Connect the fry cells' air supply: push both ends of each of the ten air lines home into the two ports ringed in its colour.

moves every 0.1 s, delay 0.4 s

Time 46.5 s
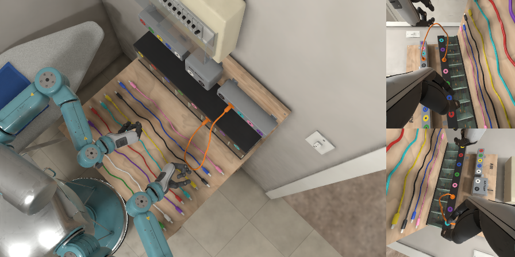C576 R494830288578562496510494599007t515531624i516563625m506544574e481795198 L441838338505564577401512496007t515469624i515438625m506456574e379801363

R508529503500516500500 L484520530500482502500e497496502
R515522512499515500500 L500516530499484502500e500504501
R523514521499513500500 L515511531499486502500e504508498
R528508528500512500500 L526507531500487502500e509508493
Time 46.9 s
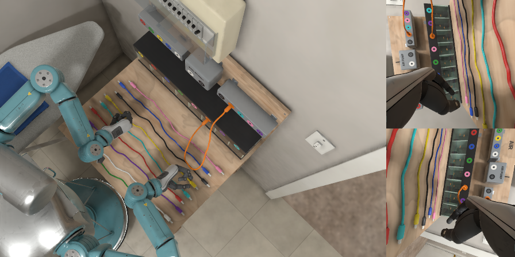C576 R494846285575562476534495594007t515531624i516563625m506544574e485797212 L428849350481564575405509469007t515469624i515438625m506456574e376795365

R531504530500511500500 L530504530500488502500
R531502531500510500500 L532503530500488501500
R529503529500510500500 L530503529500489501500
R523502523500508500500 L524502522500493500500
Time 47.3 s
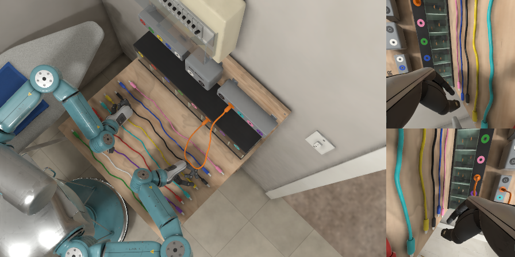C576 R500855289568562459554496584007t515531624i516563625m506544574e487801228 L426855363462563568415506447007t515469624i515438625m506456574e376796365

R515501515500504500500 L516501514500496500500e509515492
R507500507 L508500506e504511497
hold
L500500500
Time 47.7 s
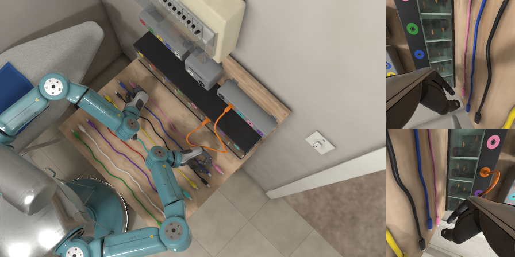C576 R513857301560561448568496574007t515531624i516563625m506544574e485803242 L438857376448562559427504432007t515469624i515438625m506456574e383801359

hold
R500500500500501500500
R501502499 L500503501
R502507499 L499508502
